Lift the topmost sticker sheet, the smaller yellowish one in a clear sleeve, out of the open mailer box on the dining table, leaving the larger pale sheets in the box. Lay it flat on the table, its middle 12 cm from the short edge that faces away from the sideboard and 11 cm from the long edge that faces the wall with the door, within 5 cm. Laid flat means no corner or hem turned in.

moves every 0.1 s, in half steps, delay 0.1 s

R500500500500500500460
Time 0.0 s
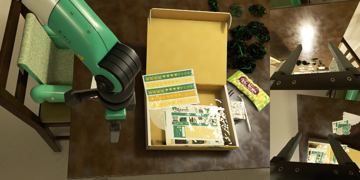C563 R501644301500600500494500600080e465540324 L471644459548588503495500600080e386563454

R510506502501508494460 L500498500
R525514507501518484460 L500496500
R540522512501528474471 L498494500
R548524516503536468500 L498494500500500498500
R545520517503536466500 L498494500
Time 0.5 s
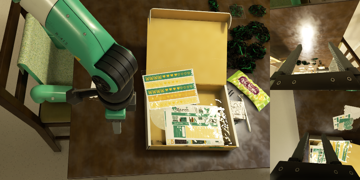C563 R505646302508600500503500600035e463542325 L471643458548588503494500600080e386563454

R534510521504536468500
R523500525504532470500 L498494500
R516490532506534471500 L498494500500500498500
R511484535506536469500 L498494500
R508478542507538467500 L498494500
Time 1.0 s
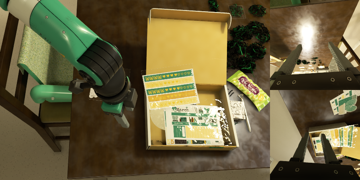C563 R511648306528596499526494596035e451554333 L470642458549587503494500600080e385563454

R503474547509540467500 L500494500
R499470553509540467500 L500492500498500498500
R497470553511540467500 L500492500
R499472553511540466500 L498492500
R499474553511540466500 L498494500500500498500
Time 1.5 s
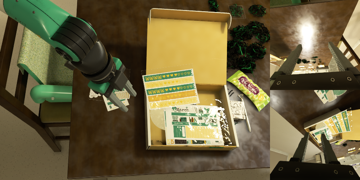C563 R511643315546588494548481586035e434564345 L470641458550587503494500600080e384563454

R501476553513540466500 L498494500
R501480555513538466500 L498494500
R503482554515538464500 L498492500500500498500
R503484554515536464500 L498492500
R506484552518534463500 L498492500
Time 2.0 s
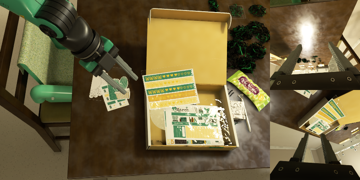C563 R511639326562577486562462569035e421567353 L470639458551586503494500600080e382562454

R506486552520532461500
R508486551525528460500 L498494500498500498500
R506488550526524461500 L498494500
R506490548530520461500 L498492500
R508490542532516462500 L500492500500500498500
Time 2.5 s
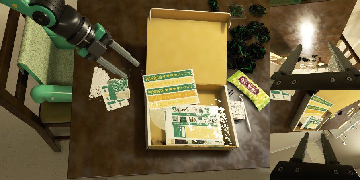C563 R512636335576562482561438549035e413567356 L469638458552586503494500600080e381562454

R506492538531510468500 L500494500
R504494531528506473500 L498496500
R503496527525502479500 L498496500
R503496525522500482500
R505494524526498483500 L500496500
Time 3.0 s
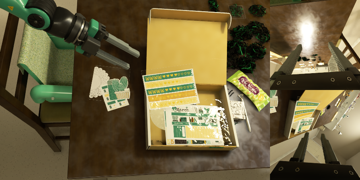C563 R513635341586549487550420532035e412567356 L469637458552585503494500600080e380561454

R507492526535494481500e510500500 L500494500500500498500e496498497
R507490528543492480500 L500494500
R506494532548488483500 L498494502
R506490532550486486500 L498492502500500498500
R506488530549484490500 L500492500
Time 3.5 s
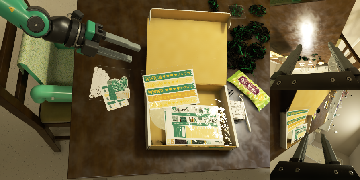C563 R514633346592539501538409513035e414567356 L469636458553585503494500600080e380561454

R505486526551482492500 L498494500
R503484523550480496500 L498494500
R503486515541482498500 L498494500
R500492510
hold
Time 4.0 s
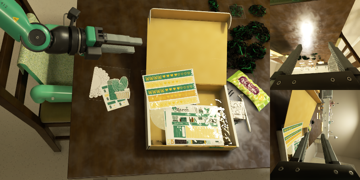C563 R515630350592531523534407489035e419567354 L469635458554584503494500600080e379561454

R500498502504498501500
hold
hold
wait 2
R500504500 L500504500
R500514500e500514500 L500514500e498514498
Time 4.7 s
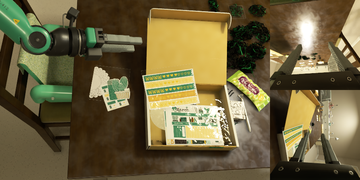C563 R515630351592531525535407486035e420567353 L469634458554584503494500600080e379561454

R500528500e500528500 L500528500e498528498
R500544500e500544500 L500544500e498544498
R500560500e507552497 L500558500e500554498
R500570500e511556494 L500568500e502558498
R500568500e509558496 L500568500e502560498
